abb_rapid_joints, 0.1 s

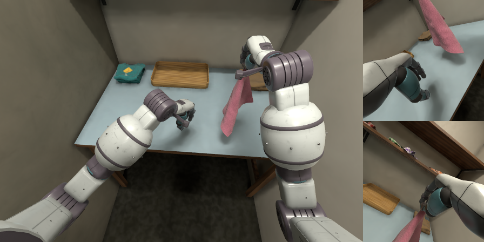R joints 33 17 -10 128 4 -77 18, 695 -191 1190, 58 1 -81, 81 1 58, 0, tips 22 55 150, 30 68 152, 6 69 153. L joints 32 24 -35 118 23 -79 18, 596 26 935, 7 -3 -100, -89 46 -8, 42, tips 21 -27 153, 30 -88 155, 6 -89 154. Torso joints 554. Base. Camera 116 7 1529, 63 5 -77, 8 -100 0
T_ROB_R: MoveAbsJ [33.5,17.1,-9.6,128.3,4.3,-77.0,18.0], vmax, fine, tool0;
T_ROB_R: g_MoveTo 0.0;
T_ROB_R: Set_thumb [22.1,54.6,150.0];
T_ROB_R: Set_index [30.2,67.6,152.3];
T_ROB_R: Set_middle [5.9,68.8,153.3];
T_ROB_L: MoveAbsJ [31.6,24.0,-34.7,117.8,22.7,-79.2,18.2], vmax, fine, tool0;
T_ROB_L: g_MoveTo 41.5;
T_ROB_L: Set_thumb [20.9,-27.0,153.4];
T_ROB_L: Set_index [29.9,-88.4,154.7];
T_ROB_L: Set_middle [5.8,-89.4,154.5];
Set_torso [554.0];
Set_base [0.0,0.0,0.0];

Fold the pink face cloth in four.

T_ROB_R: MoveAbsJ [33.4,17.1,-9.6,128.6,4.4,-77.3,18.0], vmax, fine, tool0;
T_ROB_R: Set_thumb [23.4,64.7,145.5];
T_ROB_R: Set_index [29.7,60.5,149.5];
T_ROB_R: Set_middle [6.5,64.8,151.6];
T_ROB_L: MoveAbsJ [31.5,24.0,-34.7,118.1,22.7,-79.4,18.2], vmax, fine, tool0;
T_ROB_L: Set_thumb [21.0,-26.8,153.4];
T_ROB_L: Set_index [29.8,-87.8,153.9];
Set_base [2.7,-0.2,0.0];
